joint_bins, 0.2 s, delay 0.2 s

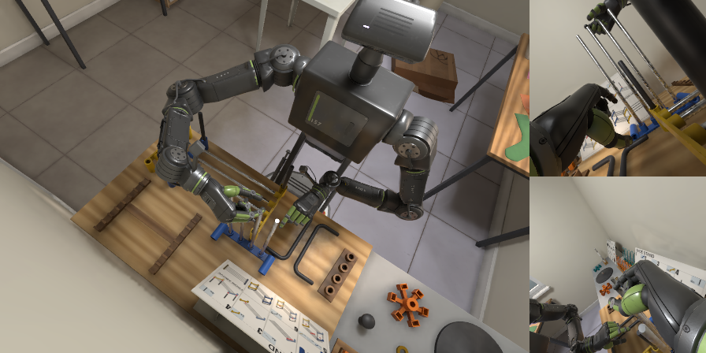R joints 71 40 -58 88 135 -63 17, 449 -33 413, -65 67 -37, 71 70 2, 7, tips 15 31 124, 17 62 125, 7 43 74, -10 40 66, -22 39 59. L joints -1 33 -71 124 -76 -64 86, 339 41 122, 75 -13 -64, -63 11 -77, 50, tips 15 -3 124, 15 -91 125, 7 -44 74, -10 -41 66, -21 -39 59. Torso joints 454. Base. Camera 682 55 1037, -43 -17 -89, -55 83 11

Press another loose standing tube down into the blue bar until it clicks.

127 128 128 128 128 128 127 20 128 128 128 127 128 128 128 128 128 128 128 128 128 128 128 128 128 128 128 128 128 128 131 128 128 128 128 128 128 128 128 128 128 128 128 128 128 128 128 128 128 128
